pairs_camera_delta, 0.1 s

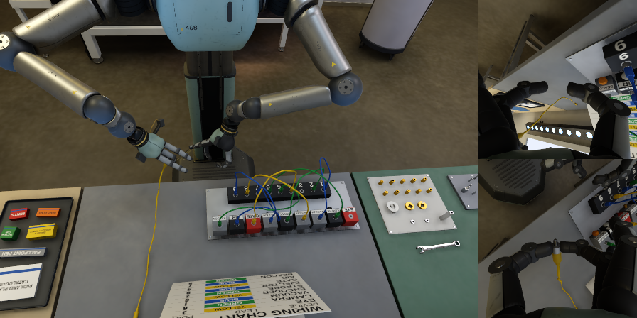R -244 4 1020, 39 44 81, 85 16 -50, 6, tips 0 -14 128, 23 77 145, 0 9 130, -23 84 143. L -99 14 1121, -40 77 49, 76 58 -29, 24, tips 0 22 129, 23 -103 129, 0 -20 131, -23 -102 130. Base. Camera 1049, 5 -56 -83

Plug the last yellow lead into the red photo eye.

R: position x=+3 y=-32 z=-40 rotation rx=+3.4 ry=+8.6 rz=-1.4 grip=-6 thumb thumb_x=+0 thumb_y=+15 thumb_z=-9 index index_x=+0 index_y=+0 index_z=+0 middle middle_x=+0 middle_y=-25 middle_z=-19 ring ring_x=+0 ring_y=+4 ring_z=-3 | L: position x=+0 y=+0 z=+0 grip=+1 thumb thumb_x=+0 thumb_y=+0 thumb_z=+0 index index_x=+0 index_y=+0 index_z=+0 middle middle_x=+0 middle_y=+0 middle_z=+1 ring ring_x=+0 ring_y=-1 ring_z=-1 | base forward=+0 left=+0 turn_left=+0.0
